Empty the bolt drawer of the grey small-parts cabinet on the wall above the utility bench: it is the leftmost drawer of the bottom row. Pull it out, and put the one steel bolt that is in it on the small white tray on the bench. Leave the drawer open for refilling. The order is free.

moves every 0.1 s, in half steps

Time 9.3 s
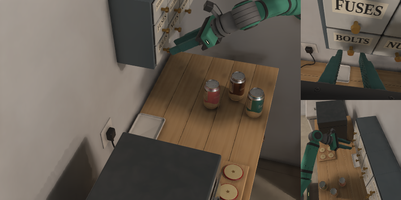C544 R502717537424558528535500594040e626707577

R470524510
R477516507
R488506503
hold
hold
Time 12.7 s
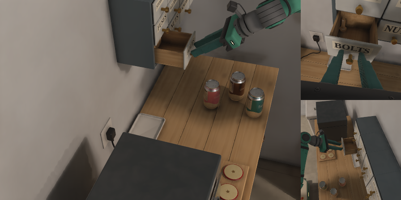C544 R521714531424561522528499596035e637705581

R504420500497476488500
R494432500495472489500
R479456502496470491497
R459488506499468492492
R447514509500466496500
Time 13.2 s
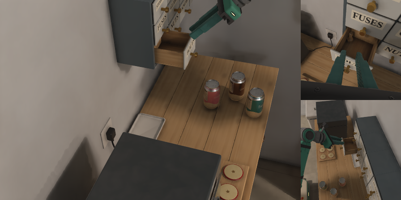C544 R517699531428569501501500600024e636701580

R438532508501468497495
R438540508501470497500
R444542506499474498500
R452544505500482500500
R459542500501488502500
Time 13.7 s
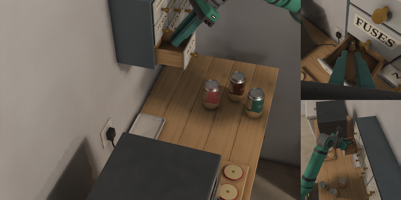C544 R502710533432571483476500597019e626711577

R462540498501492502500
R469536498500492500500
R476526499500494500500
R487516499
R495508498
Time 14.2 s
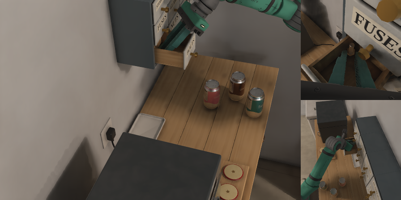C544 R494718533433571478469500595019e621717576

hold
hold
hold
R496502500
R490504498
R488504498
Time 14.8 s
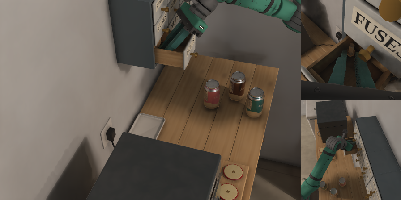C544 R493719533433571479470500595019e620717575

R489502500
R490502502
R493502503
R495502504500504500500
R500500506500508500500
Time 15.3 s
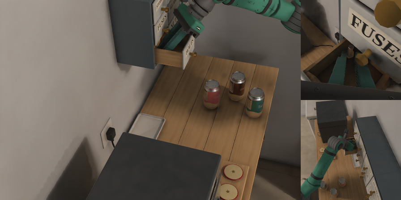C544 R491720533433571479471500596019e619717575

R504498509500514500500
R505500511500520500500
R505500511500524500500
R504498509501528502500
R503496503500528504500
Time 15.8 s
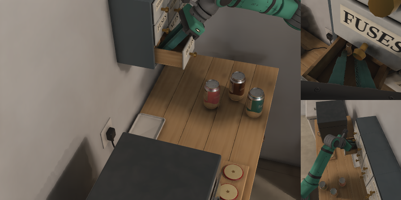C544 R492719536429570493490500599019e621714576

R505494496499526507500
R505494491500526511500
R502492490501522513500
R502492495501512508500
R502496499501504502500
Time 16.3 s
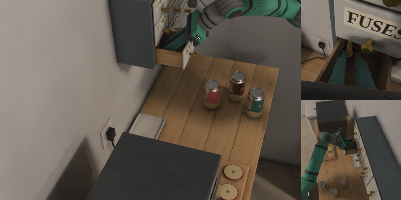C544 R493718534423564508510500600019e622712576

R500500500
hold
hold
hold
R496500495501500502500
R492500492502500504500
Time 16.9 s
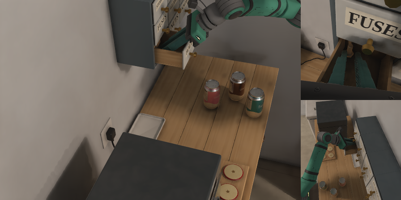C544 R493718534423563508510500599019e622712576

R490500496500500504500
R489500500500502504500
R488500503
R486500504500506500500
R487498505500510500500
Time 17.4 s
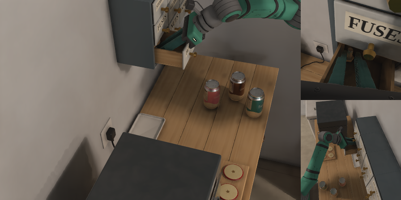C544 R489718534422562511514500599019e620712575

R488498503501510502500
R493500503
R496500502500502500500
hold
hold
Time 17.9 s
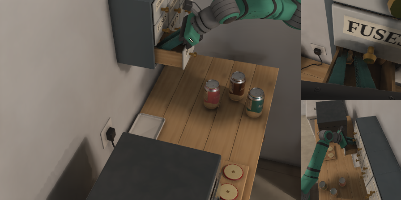C544 R488718535422561514517500598019e618711574

R500500500500500500482
hold
hold
hold
R502498499
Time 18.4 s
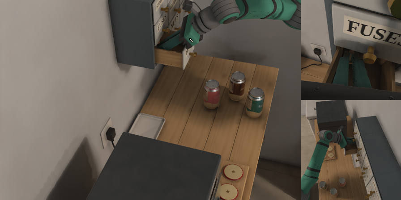C544 R488718535422561514517500598010e618711574

R511494495
R522486491
R537474485
R549462482
R554444480
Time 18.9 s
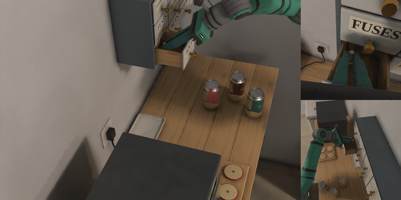C544 R497711531422561514517500598011e622708575

R555430475
R551424466e506450493
R541428457499502498500
R511450433499508498500
R484480414502512499500
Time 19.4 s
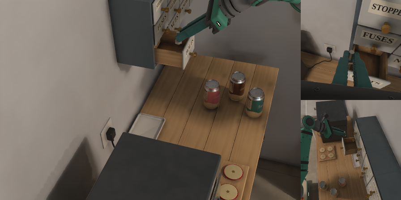C544 R506694517423562516521500598011e621694572

R471522410502514499500
R476556428500514500500
R480584452499512503500
R485598474501512502500
R485606491500510500500
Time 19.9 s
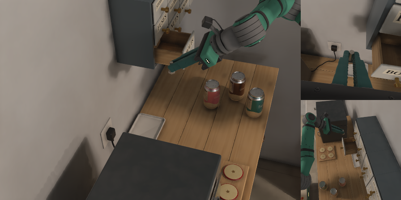C544 R500713503425561526533500594011e606694563

R486608502499510498500
R488608512499508498500
R487606516500508500500
R484606524500508500500
R483604527500508500500
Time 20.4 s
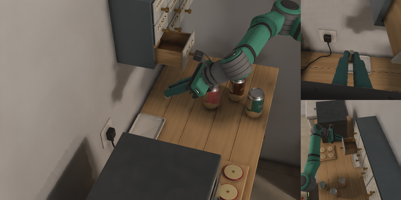C544 R496743508428562532541500591011e602709563

R482602529500506500500
R479602533500506500500
R475602534500506500500
R474600537500506500500
R472596537500506500500
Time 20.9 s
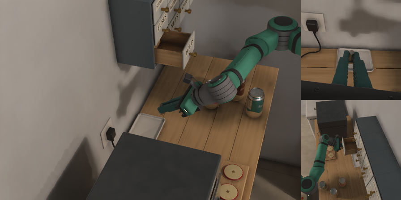C544 R490771517430562537546500589011e603726564

R469596541500506500500e500552496
R466594542501506502500e499550492
R464590543501506502500e498550490
R463584541498506501500e495546487
R464574539498506501500
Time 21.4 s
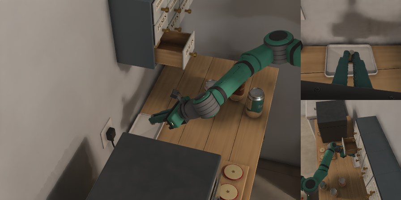C544 R480796529433562541552500586011e602740562

R473552529
R483532516
R492514508
hold
hold
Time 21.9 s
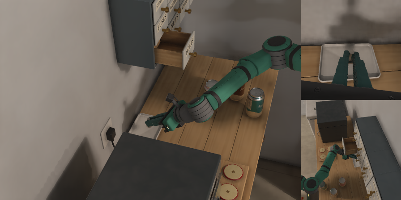C544 R477802532433561541552500585011e601745560

hold
hold
R498498501500502500500
hold
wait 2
R494512502
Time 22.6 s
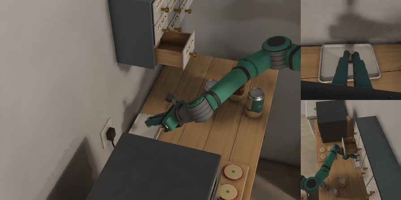C544 R477802532433561542553500585011e601745560

R490524506
R486536508
R488540507
R493534505
R496522502
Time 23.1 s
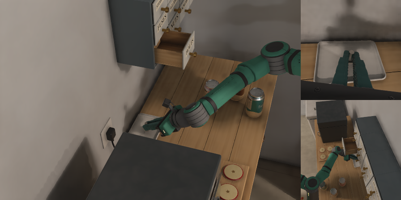C544 R474811534433562542553500585011e600750557

R499510498
hold
hold
R500500500
R500500500502500499529
hold
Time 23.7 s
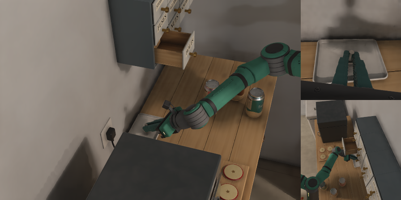C544 R474812534433561542553500585011e600751557

hold
hold
R500498500
R504488498e500486506
R510474494500500500510
